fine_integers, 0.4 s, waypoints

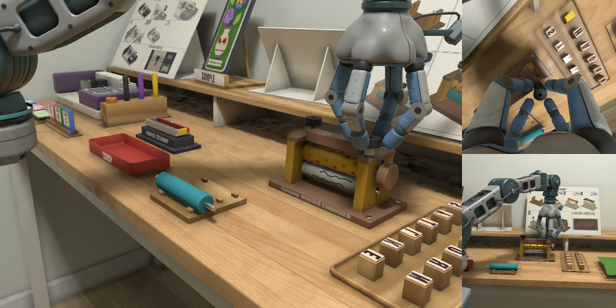R 608 -370 126, 0 0 -100, -100 -6 0, 36, tips 0 -28 157, 28 0 157, 0 27 157, -28 0 157. Base. Camera 87 -639 280, 65 69 -32, 73 -69 1
60808,-36956,12625,-22809,21576,-12,3599,0,-2764,15718,2768,0,15724,0,2734,15721,-2752,0,15720,0,0,0

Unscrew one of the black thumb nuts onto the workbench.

60806,-36940,12424,-18037,25786,-13,3627,0,-2708,15733,2725,0,15718,0,2682,15728,-2698,0,15725,8,0,2
